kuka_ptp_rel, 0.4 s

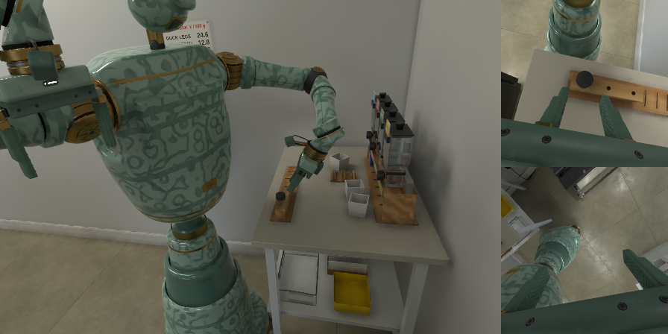R joints -39 99 88 132 -120 157 172, 250 -341 456, 0 0 -100, 0 -100 0, 110. L joints 75 53 -96 111 132 -96 -75, 304 206 129, -49 -20 -85, -38 93 0, 46. Torso joints 387. Base. Camera 730 -490 610, -58 68 -45, 79 61 -10

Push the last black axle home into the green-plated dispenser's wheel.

L: PTP_REL {A1 -1.99, A2 -0.87, A3 -0.36, A4 -0.36, A5 -0.08, A6 1.17, A7 -0.65}
